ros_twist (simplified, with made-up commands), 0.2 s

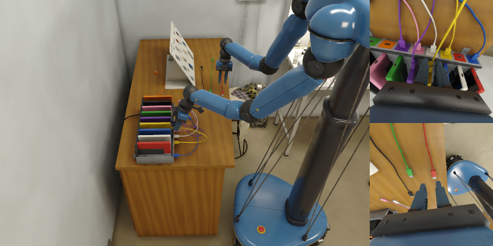R 395 -472 840, 2 22 -98, -100 -8 -4, 23. L 593 -29 846, 33 6 -94, -18 98 0, 18. Base. Camera 342 1067 1915, 13 -72 -68, -99 -17 -1

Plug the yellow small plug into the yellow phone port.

right_twist: {linear: {x: 0.000, y: 0.000, z: 0.000}, angular: {x: 0.00, y: 0.00, z: 0.00}}
right_gripper: {position: 0.023}
left_twist: {linear: {x: -0.002, y: 0.004, z: -0.003}, angular: {x: 0.00, y: 0.00, z: 0.00}}
left_gripper: {position: 0.018}
cmd_vel: {linear: {x: 0.000, y: 0.000}, angular: {z: 0.00}}
